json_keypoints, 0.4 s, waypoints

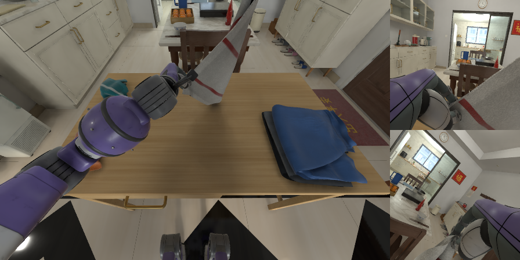R 623 -155 1208, 47 -21 -86, 81 -29 52, 0, tips 14 51 120, 21 58 126, 4 50 122, -12 50 122. L 587 23 929, 51 -50 -70, -84 -48 -27, 0, tips 16 -45 121, 21 -57 125, 3 -55 124, -12 -52 122. Base. Head 0 54. Camera 182 0 1215, 58 0 -81, 0 -100 0
{"right": {"points": [566.0, -129.8, 1310.8, 614.7, -151.7, 1202.9, 630.9, -157.4, 1213.2], "thumb": [14.2, 51.4, 119.7], "index": [21.3, 58.4, 126.1], "middle": [3.9, 50.2, 122.5], "ring": [-12.0, 50.2, 122.0]}, "left": {"points": [525.3, 82.5, 1013.3, 578.2, 18.0, 926.4, 594.9, 27.5, 931.8], "thumb": [15.5, -45.1, 121.3], "index": [21.1, -56.9, 125.4], "middle": [3.2, -55.2, 124.0], "ring": [-12.4, -51.6, 121.7]}, "base": [0.0, 0.0, 0.000], "head": [0.000, 0.951]}

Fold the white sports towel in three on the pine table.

{"right": {"points": [568.3, -157.5, 1269.1, 613.1, -170.2, 1158.0, 630.6, -173.2, 1167.2], "thumb": [21.1, 79.5, 100.5], "index": [19.3, 32.0, 112.7], "middle": [4.7, 43.2, 118.6]}, "left": {"points": [541.8, 129.5, 1050.2, 585.5, 79.6, 949.7, 603.4, 85.4, 956.5], "thumb": [20.6, -78.1, 100.3], "index": [19.4, -31.4, 113.1], "middle": [4.5, -44.6, 118.9], "ring": [-12.4, -50.7, 121.7]}, "base": [0.0, -0.1, 0.000]}
